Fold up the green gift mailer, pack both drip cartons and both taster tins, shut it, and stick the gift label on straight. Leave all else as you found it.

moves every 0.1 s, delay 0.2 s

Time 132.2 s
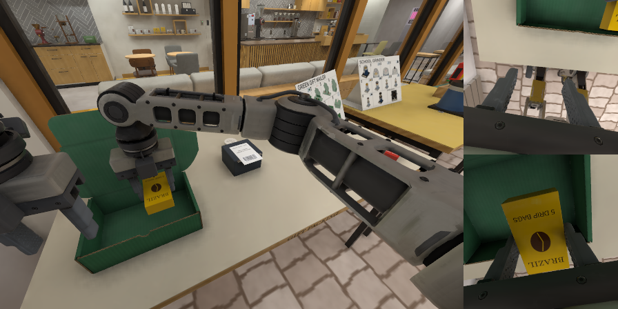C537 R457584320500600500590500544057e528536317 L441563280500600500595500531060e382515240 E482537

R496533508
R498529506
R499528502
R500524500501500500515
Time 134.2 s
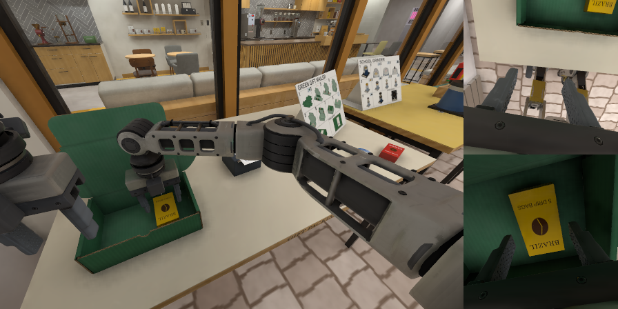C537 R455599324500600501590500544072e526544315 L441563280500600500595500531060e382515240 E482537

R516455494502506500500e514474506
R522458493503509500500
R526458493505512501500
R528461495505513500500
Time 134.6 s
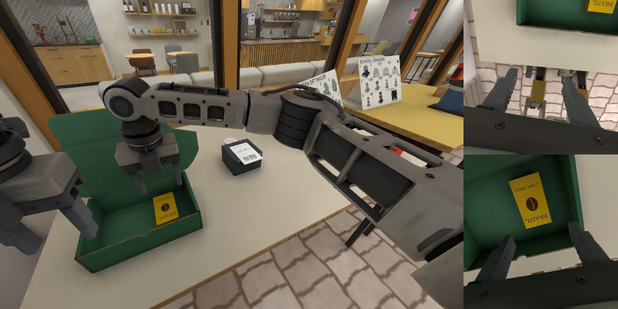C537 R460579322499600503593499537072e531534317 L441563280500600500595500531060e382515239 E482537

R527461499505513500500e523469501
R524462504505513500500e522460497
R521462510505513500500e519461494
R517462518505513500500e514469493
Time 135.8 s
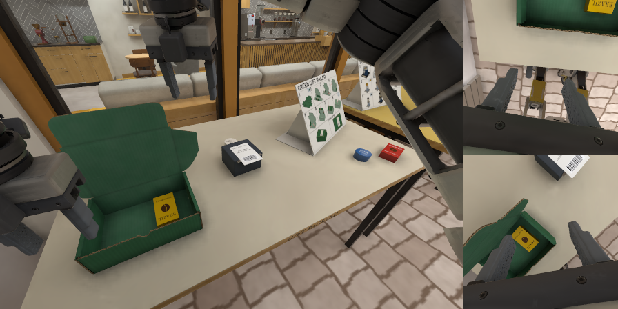C537 R482530343505597525598500482072e546498311 L441564280500600500595500531060e382515240 E482537

R500500500
hold
B500500497
B500500490
B500500482
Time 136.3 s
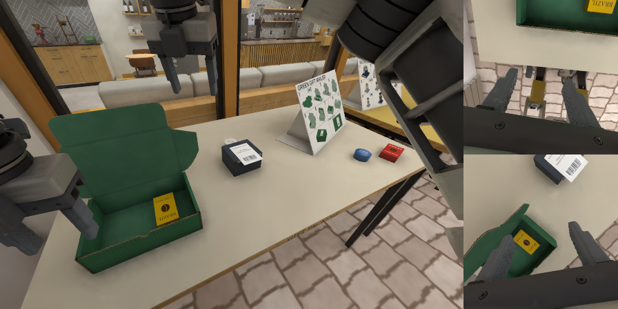C537 R482530344505597526598500481072e546497311 L441564280500600500595500531060e382515240 E482537

B500500475
R501500500 B500500468
B500500461
B500500454
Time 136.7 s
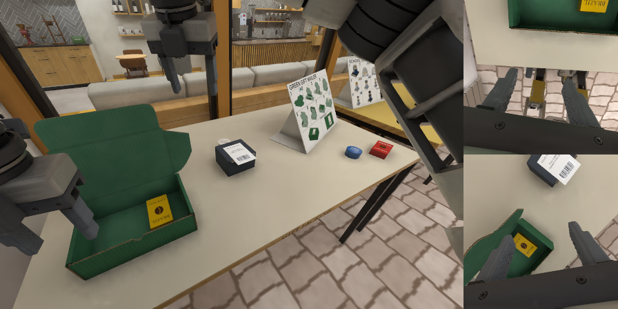C537 R482530344505597526598500481072e546497311 L441564280500600500595500531060e382515240 E482537

B500500448
B500500443
R501500500 L501500500 B500500438
B500500432
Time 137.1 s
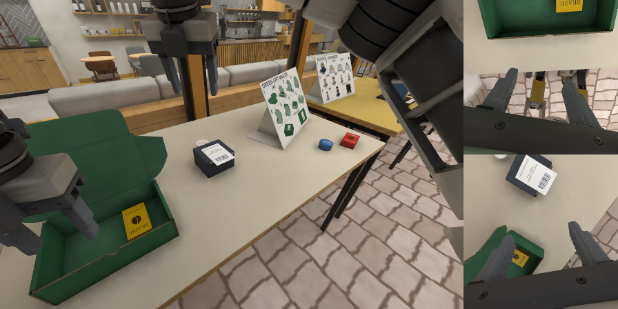C537 R482530344505597526598500481072e546497311 L441564280500600500595500531060e382515240 E482537

R501500500500501500500 B500500428
B500500425
R500500500 B500500422
B500500419
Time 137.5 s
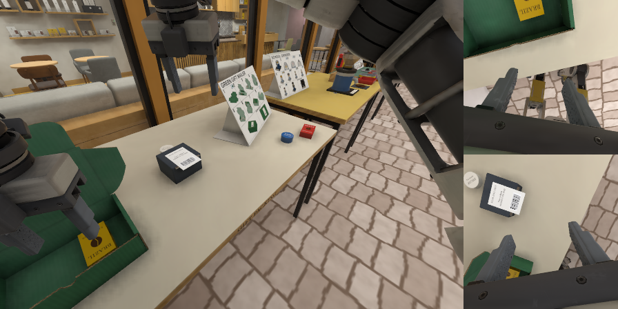C537 R482530344505597526598500481072e546497311 L442564280500600500595500531060e382515240 E482537

L500500501 B500500417
B500500415
L500500500 B500500415
B500500415
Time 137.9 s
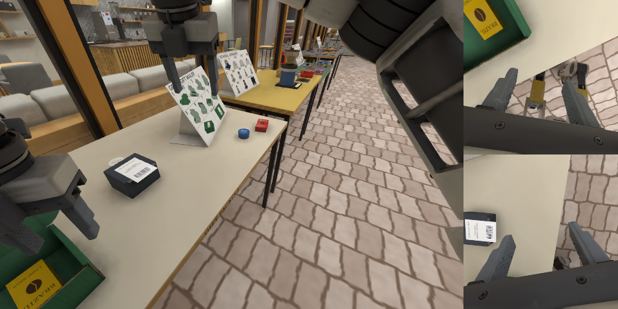C537 R483530344505597526598500481072e546497311 L442564280500600500595500531060e382515240 E482537

B500500416
B500500418
B500500420
B500500422
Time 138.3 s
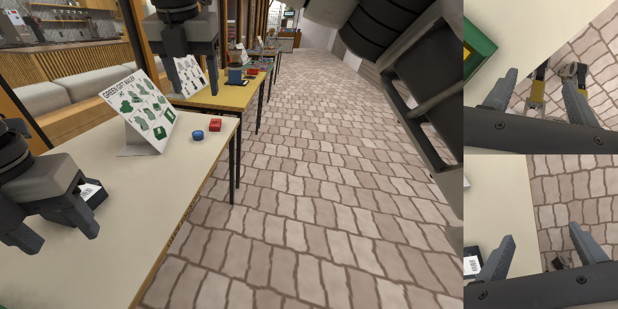C537 R482530344505597526598500481072e546497311 L441564280500600500595500531060e382515240 E482537

B500500425
B500500429
B500500434
B500500439
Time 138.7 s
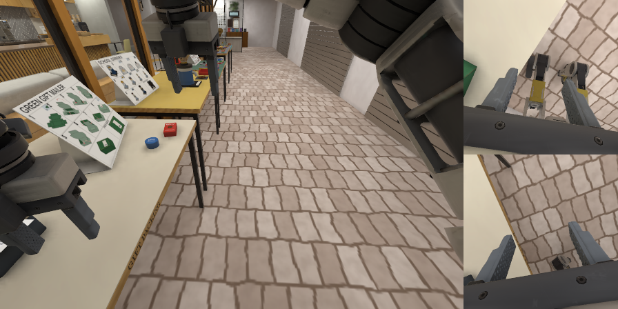C537 R482530344505597526598500481072e546497311 L441564280500600500595500531060e382515240 E482537

B500500444
R499500500 B500500450
B500500456
B500500463
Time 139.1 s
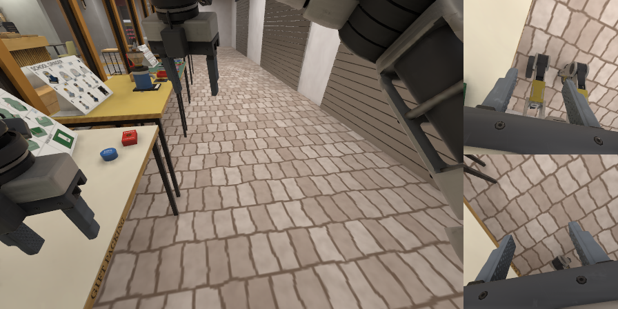C537 R482530344505597526598500481072e546497311 L441564280500600500595500531060e382515240 E482537

B500500470
L499500499 B500500477
B500500484
R499500499500499500500 B500500492
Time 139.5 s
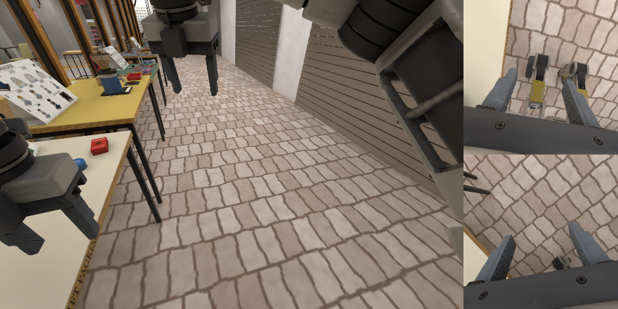C537 R482530344505597526598500481072e546497311 L441564280500600500595500531060e382515240 E482537

B502500498
R499500500 B508500500
B517500500
B527500500
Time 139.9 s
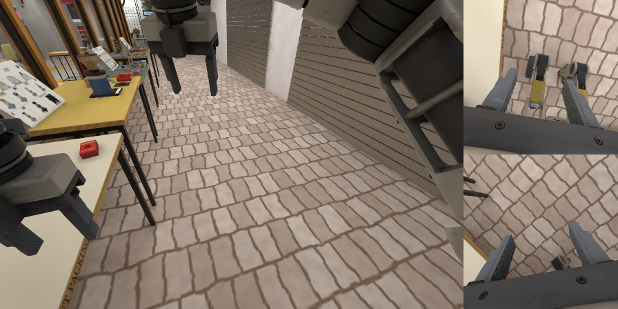C537 R482530344505597526598500482072e546497311 L441564280500600500595500531060e382515240 E482537

B536500500
B543500499
B550500499
B556500500
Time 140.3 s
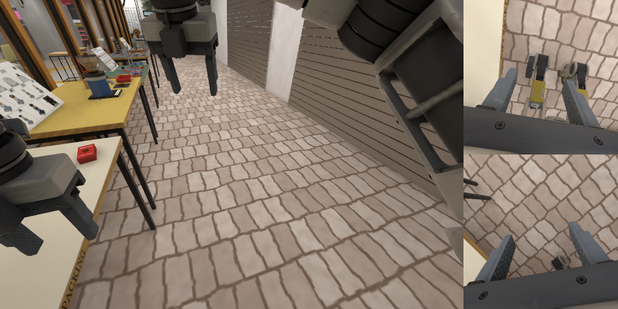C537 R482530344505596526598500482072e546497311 L441564280500600500595500531060e382515240 E482537

B562500500
B566500500
B568500499
B570500499
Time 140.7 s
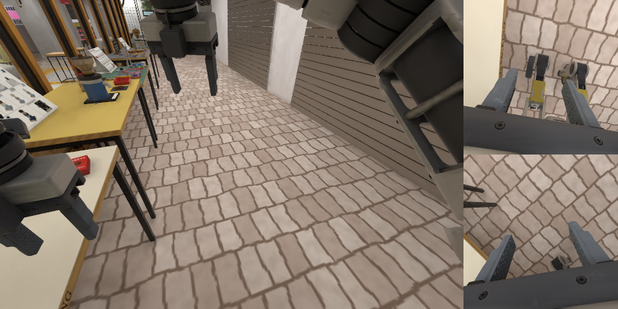C537 R482530344505597526598500482072e546497311 L441564280500600500595500531060e382515240 E482537

B570500500
B569500500
B567500500
B565500499
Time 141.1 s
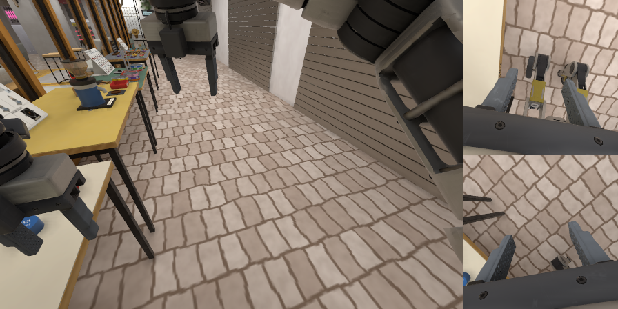C537 R482530344505597526598500482072e546497311 L441564280500600500595500531060e382515239 E482537

B560500499
B554500500
B548500500
B541500500
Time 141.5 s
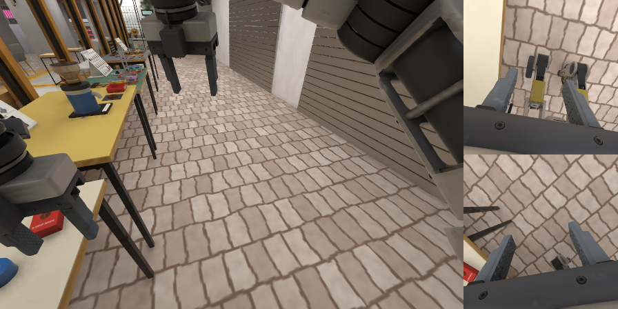C537 R482530344505597525598500482072e546497311 L441564280500600500595500531060e382515239 E482537

B533500500
B524500500
B514500500
B506500500
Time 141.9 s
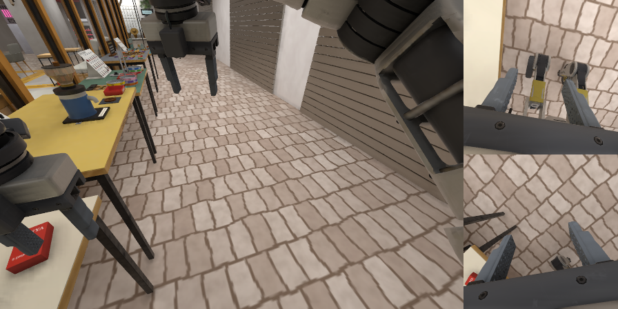C537 R482530344505597525598500482072e546497311 L441564280500600500595500531060e382515239 E482537

B501500506
B499500516
B500500529
R499500500 L499500499 B500500540
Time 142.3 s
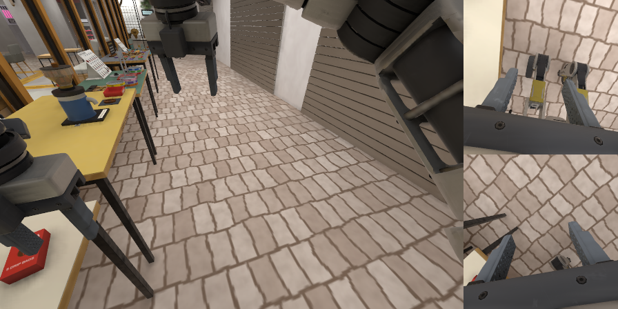C537 R482530344505597526598500482072e546497311 L441564280500600500595500531060e382515239 E482537

L499500500500499500500 B501500550
R499500499 B501500559
L500500499 B500500566
R499500500 B500500572
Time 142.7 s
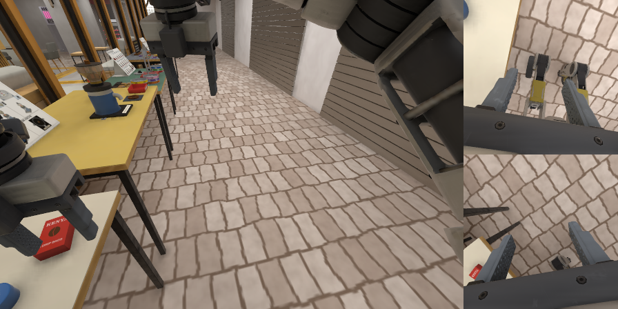C537 R482530344505597526598500482072e546497311 L441564280500600500595500532060e382515239 E482537

L500500499 B500500576
B500500579
B500500579
B500500577
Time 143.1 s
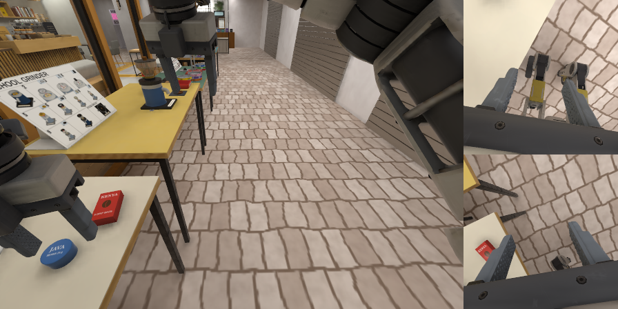C537 R482530344505597526598500482072e545497311 L441564280500600500595500532060e382515239 E482537

B500500573
R500500500 B500500568
B500500561
B500500553
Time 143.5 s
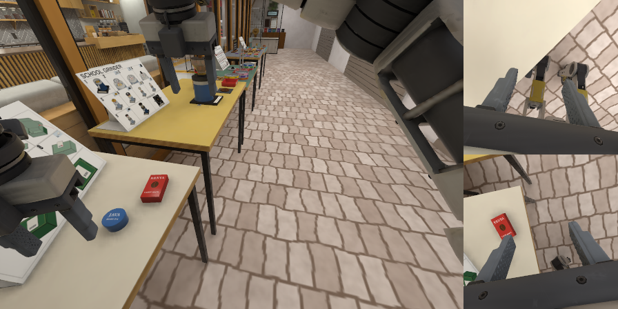C537 R482530344505597526598500482072e545497311 L441564280500600500595500532060e382515239 E482537

R501500500 B500500543
B500500533
B500500521
R501500500 L501500501 B500500509
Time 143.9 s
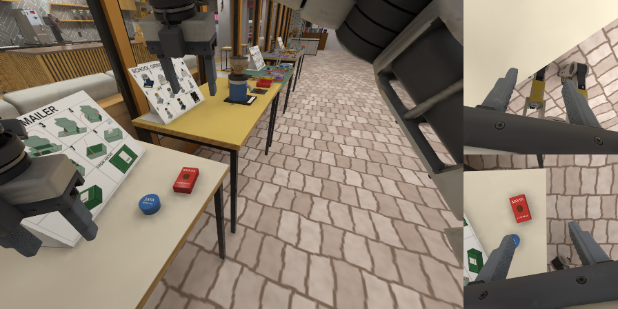C537 R482530344505597526598500482072e545497311 L441564280500600500595500532060e382515239 E482537

hold
R501500501
hold
R500500500
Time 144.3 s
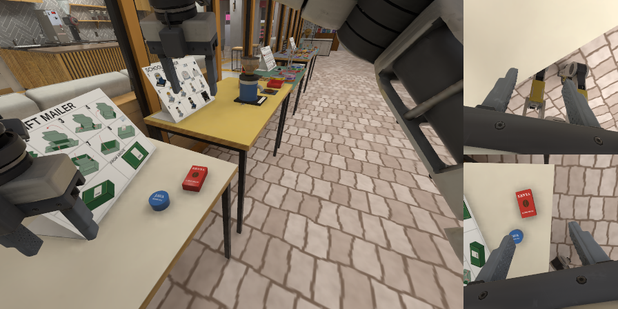C537 R482530344505597526598500481072e546497311 L441564280500600500595500532060e382515239 E482537

hold
hold
R494521503500500500503
R488543506500500500506
R485553507
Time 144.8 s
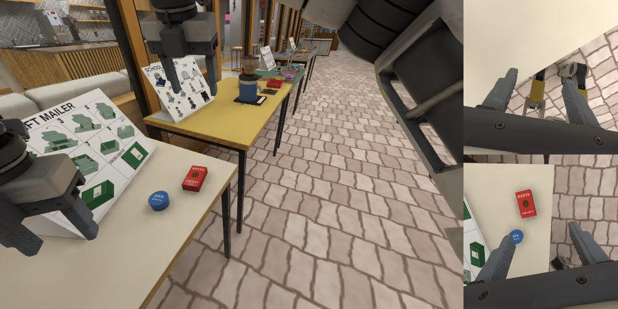C537 R482530344505596526598500481072e546498311 L441564280500600500595500532060e382515240 E482537

R485552506
R486551506e491521507
R486551506500500500505e491521505
R486551506e488524505
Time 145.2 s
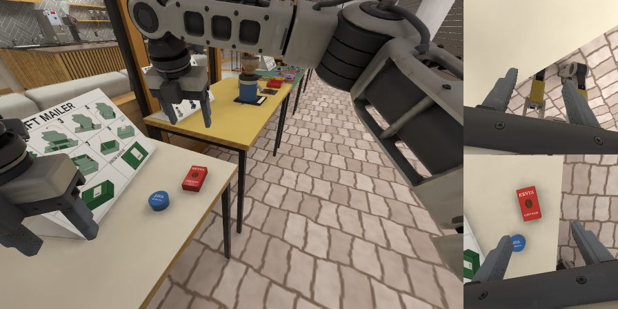C537 R475553346505597525598500481078e543507315 L441564280500600500595500532060e382515240 E482537

R485551506e486526504
R485551507e485526502
R487547506500499501500e487524501
R492529504
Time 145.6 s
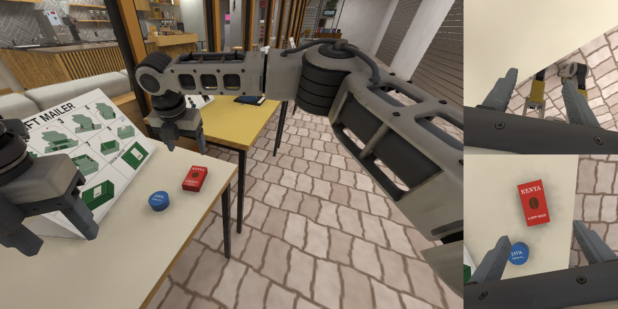C537 R469575349505597525598499481083e537517317 L441564280500600500595500532060e382515239 E482537

R497510501500500501503
hold
hold
hold
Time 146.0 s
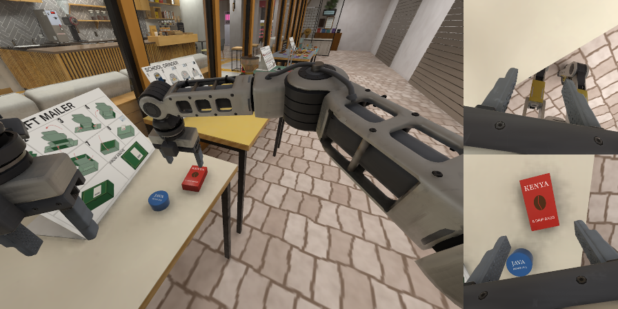C537 R466585351504597525598500482086e533524317 L441564280500600500595500532060e382515240 E482537

hold
R502519510
R505539519
R505546520
R503540516
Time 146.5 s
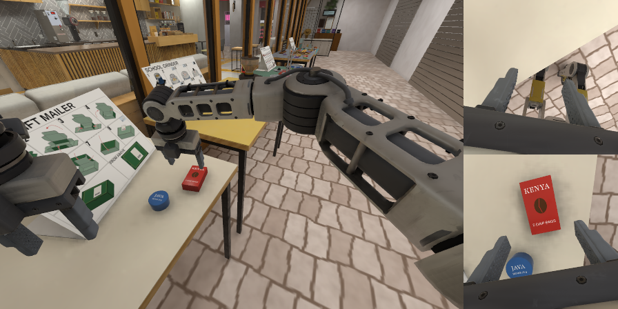C537 R467590353504597525598500482086e533526318 L441564280500600500595500532060e382515240 E482537

R502535512
R502531510
R501519505
hold
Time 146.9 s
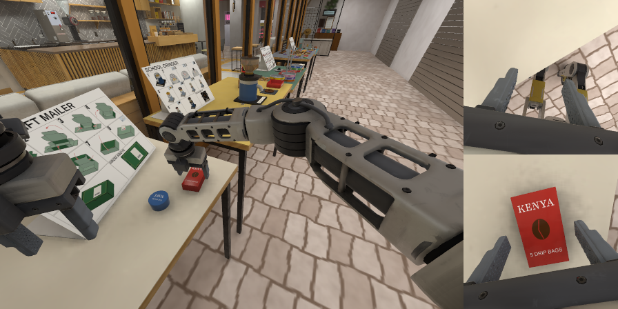C537 R469607360504597525598500482086e530537317 L441564280500600500595500532060e382515239 E482537

hold
R501500500500500500466
hold
R500500500
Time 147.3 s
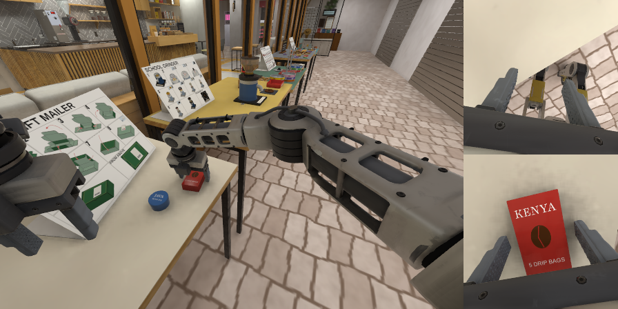C537 R469610361504597525598500482086e530540317 L441564280500600500595500532060e382515239 E482537

hold
hold
R500500500500500500493
R500500500500500500504
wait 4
R500478500e501484502 L503508517503500501505
R500456500 L506517535505499502510
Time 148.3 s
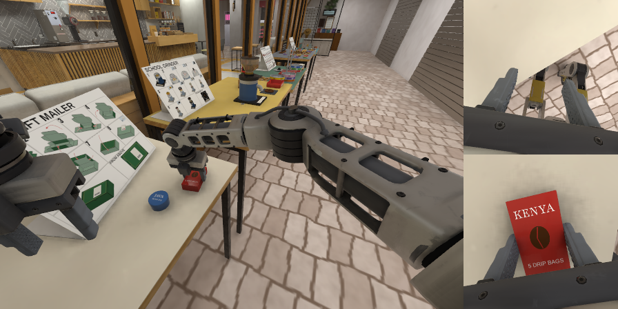C537 R469611361504597525598500482057e530540317 L441564280500600500595500532060e382515239 E482537

R502447498 L507521542506499502500
R505452494499499500500 L507520543507499502505
R511459488498497499500 L507520542508499503500
R517467481497494499500e526477504 L508520542508500503505e516504524
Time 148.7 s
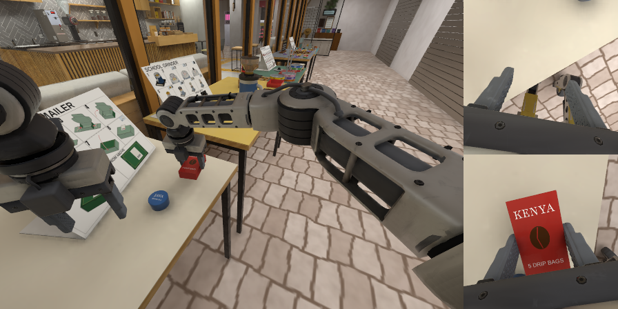C537 R469593360504597525598501482057e532531318 L443570294497600507594500533075e385517247 E482537

R524476472496492500500e536480504 L508520542507500502500
R530482466495491500500e541485503 L507519543507499502505
R533485462495491499500e542490501 L507520543507499502500
R534486461494490499500e542490498 L507518540507499502500
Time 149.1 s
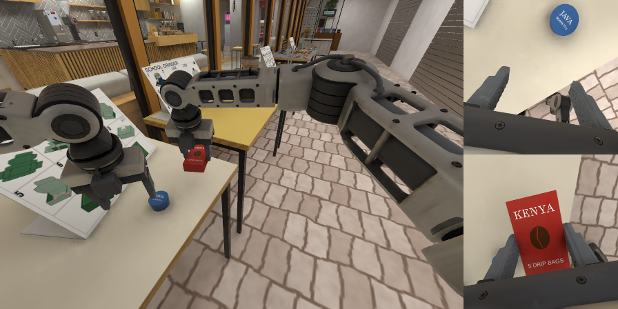C537 R478581350502598522600500492057e543522319 L446579312494598516594500534085e392519258 E482537

R533486461494490499500 L504511525505500501500
R534486460494490499500
R534486460494490499500 L500500501
R534486461494490499500 L500500500
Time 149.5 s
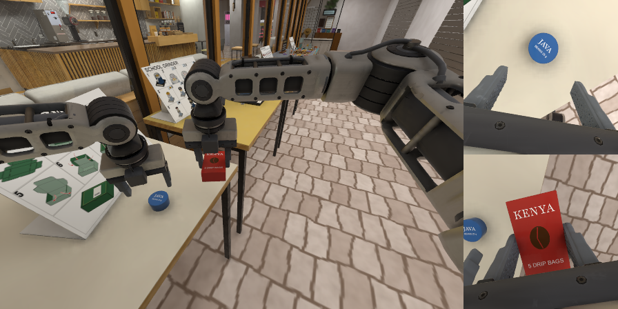C537 R492574334501599514600499506057e561518319 L448585325491597523594500535085e399523266 E482537

R534487461494490499500
R534487460494490499500e534496487
R534486460494490499500e533495485
R532486463494490499500
